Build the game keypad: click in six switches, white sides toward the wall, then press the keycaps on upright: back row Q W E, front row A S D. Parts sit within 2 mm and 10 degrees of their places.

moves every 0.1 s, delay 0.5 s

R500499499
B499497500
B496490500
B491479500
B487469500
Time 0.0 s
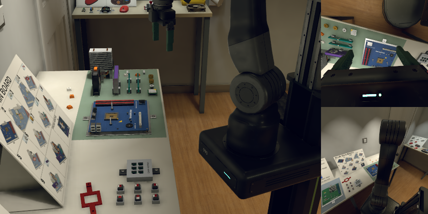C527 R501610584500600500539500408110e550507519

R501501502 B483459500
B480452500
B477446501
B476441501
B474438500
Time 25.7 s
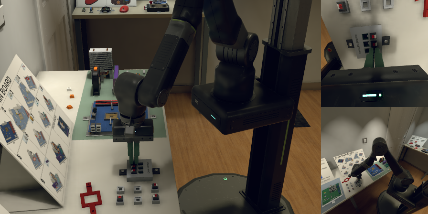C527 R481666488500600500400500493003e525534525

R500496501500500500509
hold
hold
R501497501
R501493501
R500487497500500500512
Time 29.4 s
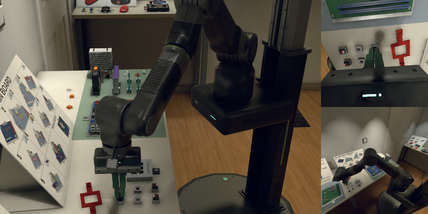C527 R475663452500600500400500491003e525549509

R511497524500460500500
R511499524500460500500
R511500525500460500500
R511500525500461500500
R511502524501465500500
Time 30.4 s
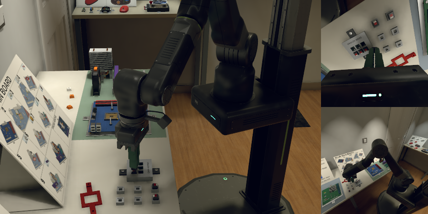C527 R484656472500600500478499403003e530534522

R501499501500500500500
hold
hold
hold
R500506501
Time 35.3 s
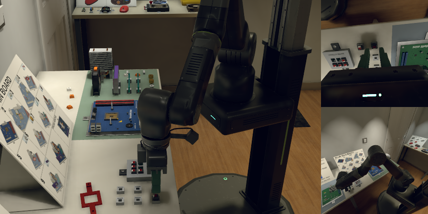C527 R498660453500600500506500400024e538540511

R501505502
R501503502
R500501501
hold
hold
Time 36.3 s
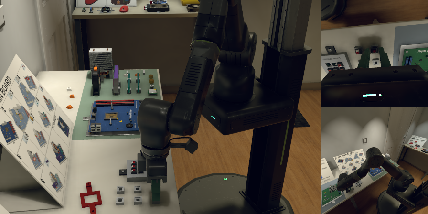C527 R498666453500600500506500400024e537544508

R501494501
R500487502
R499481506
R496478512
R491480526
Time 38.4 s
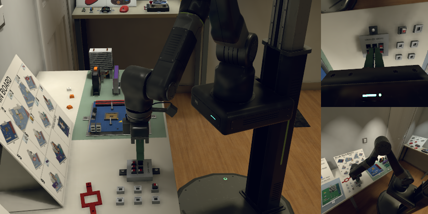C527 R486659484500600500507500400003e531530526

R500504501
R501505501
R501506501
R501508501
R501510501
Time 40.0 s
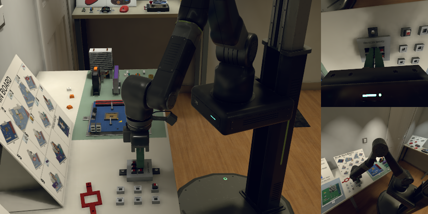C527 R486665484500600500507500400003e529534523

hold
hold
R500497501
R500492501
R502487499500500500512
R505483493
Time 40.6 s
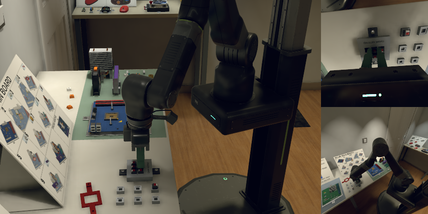C527 R487665484500600500507500400012e529533523

R511483482500499500500
R518489469
R521496463
R519501466
R514503476
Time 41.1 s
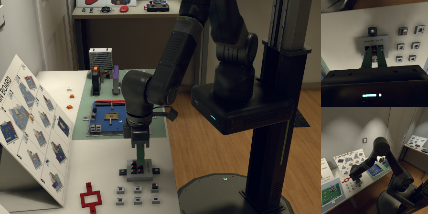C527 R487660483500600500506500400012e531531525

R508505487
R504505495
hold
R501500500
hold
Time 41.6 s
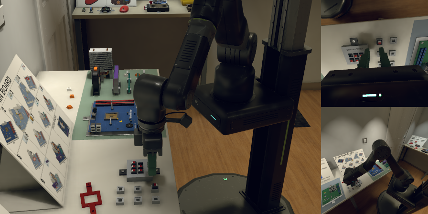C527 R496658467500600500507500400024e536533519

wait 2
R500506502
R500513502
R500514501
R500510501500501500500
R500506501
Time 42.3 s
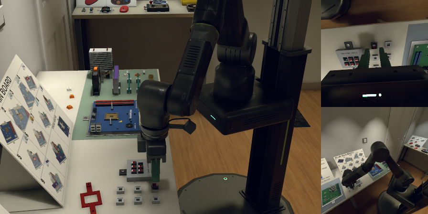C527 R497660464500600500507500400024e537535516

R500503501500500500476
hold
hold
R501499501
hold
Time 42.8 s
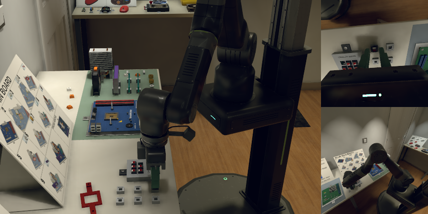C527 R497666464500600500506500400024e536539514

hold
R500498501
R500493501
R500488502500499500500
R501487502500491500500
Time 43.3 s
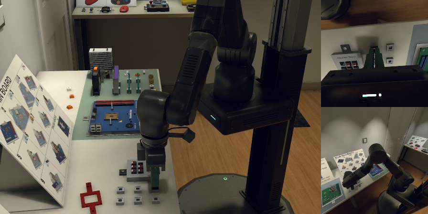C527 R497666464500600500507500400003e536539513

R500488503500481500500
R499488505500471500500
R497487508500463500500
R496489510500459500500
R496492511500459500500
R496494512500459500500
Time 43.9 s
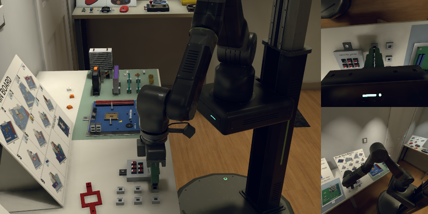C527 R497662465500600500516500401003e537536516

R496495512500459500500
R495496512500459500500
R496498512500458500500
R496498511500458500500
R496498511500459500500
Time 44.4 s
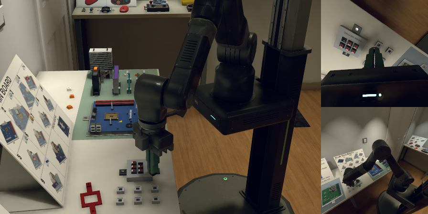C527 R495657469500600500575500434003e536532520

R495499512500459500500
R495499512500458501500
R496499511500458501500
R496499512500459500500
R495500513500459500500
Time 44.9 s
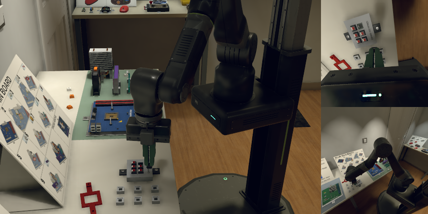C527 R493656474500600500600500497003e535531523

R495500513500459500500
R496501514500459500500
R495501514500460500500
R495502513500464500500
R496503512500471500500
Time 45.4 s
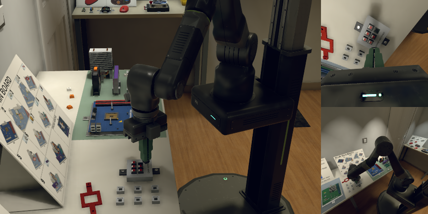C527 R490656480500600500574500567003e534529526

R497505510500482500500
R498505507500491500500
R499503504
hold
hold
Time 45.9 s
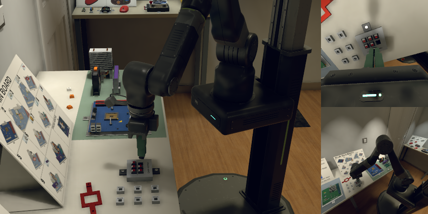C527 R487657486500600500511500599003e532528528

hold
R500507501
R500513501
R501513501
R501508500
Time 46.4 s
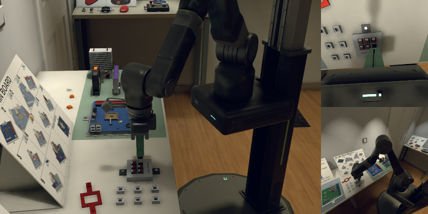C527 R486659489500600500493500600003e530529528

R501505501
R500504501
R500505501
R500506501
R500508501
R500510501
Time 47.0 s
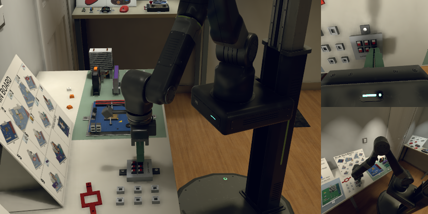C527 R486664489500600501494499600003e528532525

R500510501
R500509501
R500504501500500500500
R500498501
R500497501
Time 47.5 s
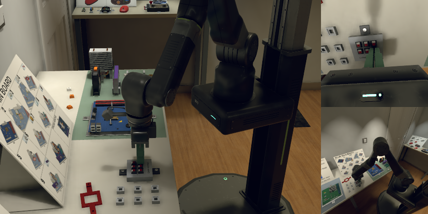C527 R486665489500600500493500600003e528533525

hold
hold
R500497501500500500510
R500497501500500500509
hold
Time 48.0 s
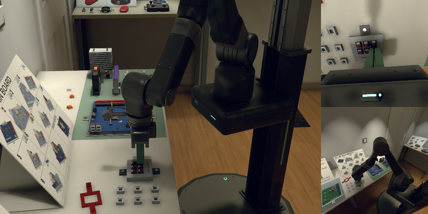C527 R486665489500600500493500600003e528532525

hold
R501497501
R501492501
R499485505499501500514
R494479512500503500500
R486477526500507499500
R476480542500511498500
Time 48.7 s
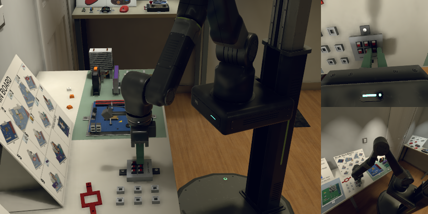C527 R486665489500600500493500600012e528532525

R469485554500514498500
R466491557500515498500
R467496558500516497500
R467498558500517497500
R467499557499518498500
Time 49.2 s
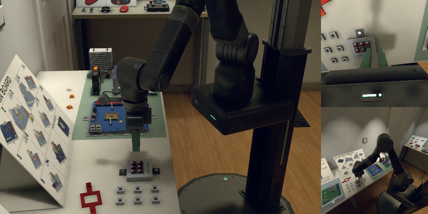C527 R480655499501600500503500600026e527526535

R467499557499519498500
R467499557499519497500
R467500557499519497500
R467500557499520498500
R467499557499520498500
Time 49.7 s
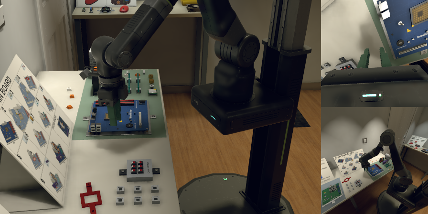C527 R464652526506600498530500596026e518524548

R467499556499520498500
R467500556499519498500
R467500557498518498500
R467500557498518499500
R467500556498517499500
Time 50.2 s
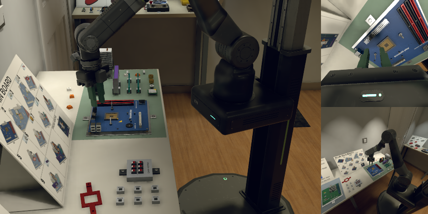C527 R444652559509599492564501576026e503527567

R468500556498516499500
R468503556499515499500
R468507555499514500500
R471512548499511500500
R477517538499507500500
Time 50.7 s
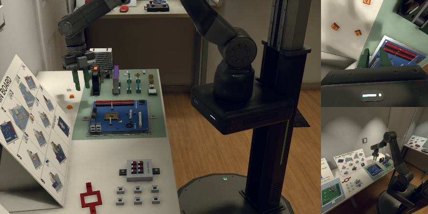C527 R426653589509598484586500551026e491536584

R485519524
R493516511
R498510502
hold
hold
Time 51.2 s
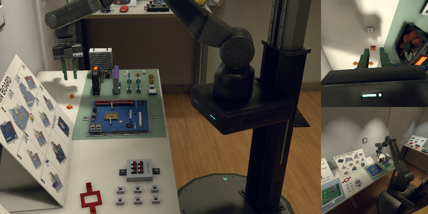C527 R410657614507598480595500531026e481547598

hold
hold
hold
R502499498
hold
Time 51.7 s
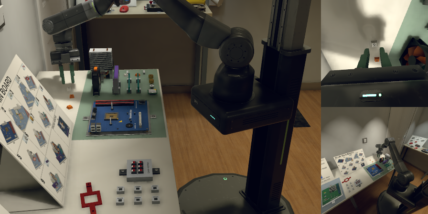C527 R407663619506598480595500530026e477555602

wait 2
R501507498
R502514497500499500500
R502514497
R502509497
R502505498
R501503499
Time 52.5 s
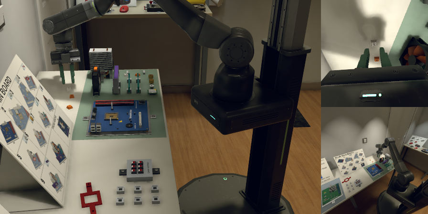C527 R407663618506598480595500530026e477555601

hold
hold
R501498499500500500497
hold
hold
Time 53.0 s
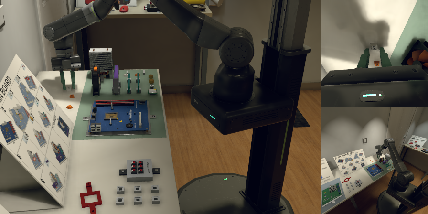C527 R408669617507598480595500531026e475558601

R501499500500500500497
hold
R501499500500500501497
hold
R501499499500500500497
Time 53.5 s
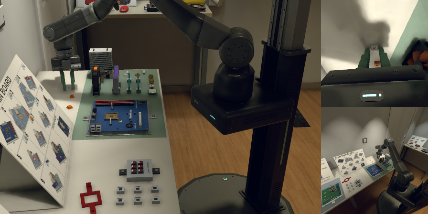C527 R408669617507598480595500531023e475558601

hold
R501499500500500500497
R502499500
hold
hold
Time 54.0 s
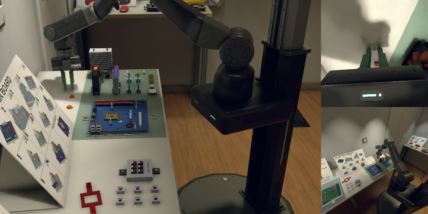C527 R408669617506598480595500531014e475558601

hold
R500495500
R500488501
R502478500500498500500
R506470494500495500500
R514466478501492500500
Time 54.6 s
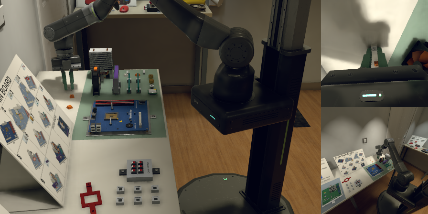C527 R408669617506598480595500531014e475558601

R523468461501489500500
R529476450500487500500
R531485446499486500500
R532493444500485500500
R532496443500484500500
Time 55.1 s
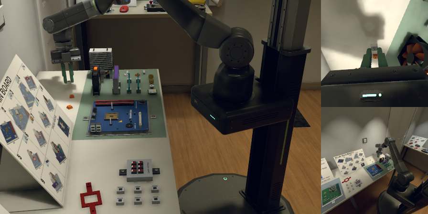C527 R410658614508598481593500537014e480550598

R532498443500484499500
R532499444500483499500
R531499444500482500500
R532499444499482500500
R532499444499482500500
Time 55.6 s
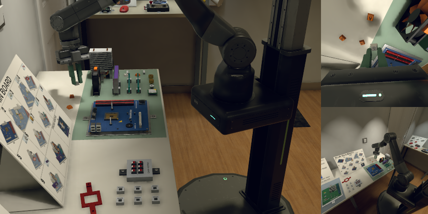C527 R426651585512598484580500560014e491536582

R532499444500482500500
R531499443500483500500
R531499443499483500500
R531499444499483500500
R531499445500483500500
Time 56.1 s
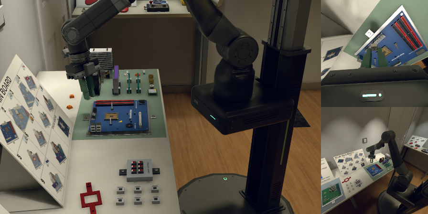C527 R442651556517598488556500583014e500530566

R532499444500483499500
R532500444499484499500
R531500444499486500500
R531501445499487500500
R531503445500487500500
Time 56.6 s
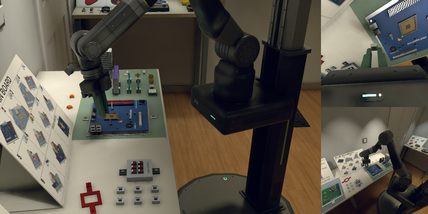C527 R459650526519598495527500596014e510528550

R529505447500489500500
R526508454499493500500
R521511465499496500500
R512511479
R506510490
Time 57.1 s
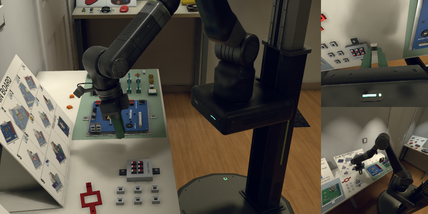C527 R474651499521598500503500600014e518529537

R502505497
R501502500
hold
hold
hold
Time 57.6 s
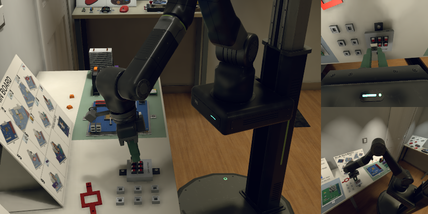C527 R484656479520598502493499600014e524535524

hold
hold
R500499503
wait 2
R500499501
hold
R500500501
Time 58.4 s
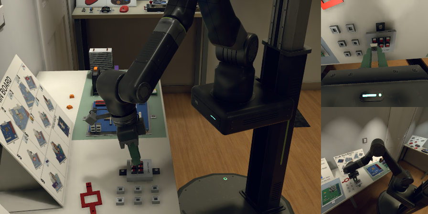C527 R485658479520598502493500600014e523536523

R501506501500499500500
R501512501
R501512501500499500500
R500509502
R500506502
R500505501
R501505501
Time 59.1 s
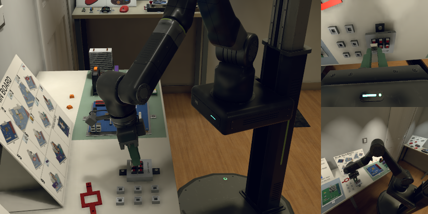C527 R484660479520598502492500600014e522538522

R501507501
R501510501
R501510501
hold
hold
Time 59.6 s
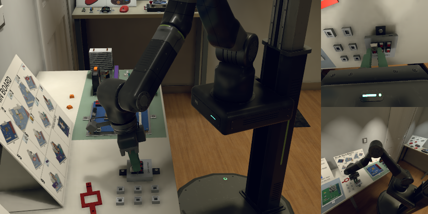C527 R484663479520598502492500600014e521539521

R501504501
R500500501500500499510
R500499501500500499504
hold
R501499502499500500497
hold
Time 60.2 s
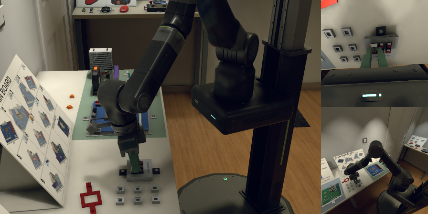C527 R484664479520598502492500600014e521540520

hold
R500498501500500500497
R500493501
R499487502500500500504
R496480508500502500500
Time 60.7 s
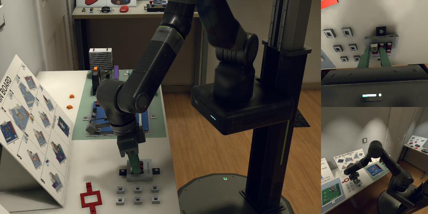C527 R484664479521598502492500600020e521540521

R489477517500504500500
R478480534500507499500
R469485548500510498500
R464491555500513497500
R464495555500513498500
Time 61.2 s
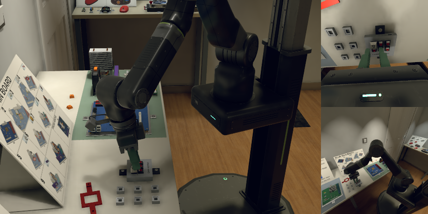C527 R484661480521598502492500600018e522538522

R464498555500514498500
R464499556500515498500
R463500556500515497500
R463499555499515497500
R463499555499516498500
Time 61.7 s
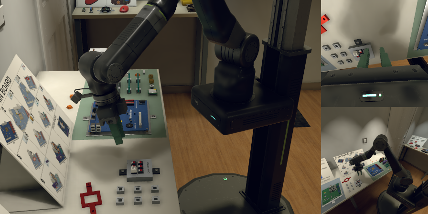C527 R468653504524597497512500599026e513532538

R464500555499516498500
R464500555499515498500
R464499555499515498500
R464500555499514498500
R464501554499513498500
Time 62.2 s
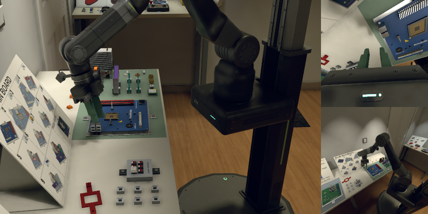C527 R448652533527596488539500592026e500534554

R465504554499512498500
R466508552500511499500
R473515543500508500500
R482521531500505500500
R492520516
